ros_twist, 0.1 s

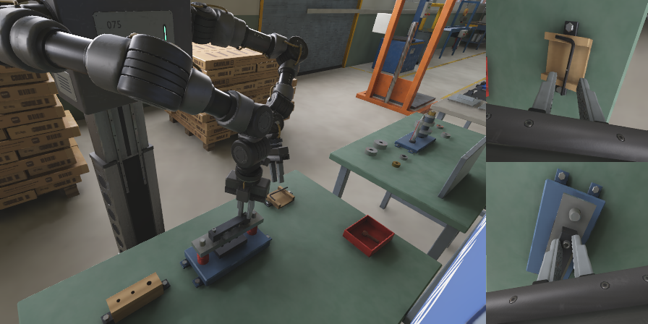R 495 41 131, 0 0 -100, 93 37 0, 16. L 426 318 62, 45 -25 -86, -84 22 -50, 30. Base. Camera 828 -402 670, -52 65 -55, 75 66 6

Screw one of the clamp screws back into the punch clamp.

right_twist: {linear: {x: -0.004, y: 0.009, z: -0.006}, angular: {x: 0.00, y: -0.02, z: 2.27}}
right_gripper: {position: 0.016}
left_twist: {linear: {x: 0.000, y: 0.000, z: 0.000}, angular: {x: 0.00, y: 0.00, z: 0.00}}
left_gripper: {position: 0.030}
cmd_vel: {linear: {x: 0.000, y: 0.000}, angular: {z: 0.00}}
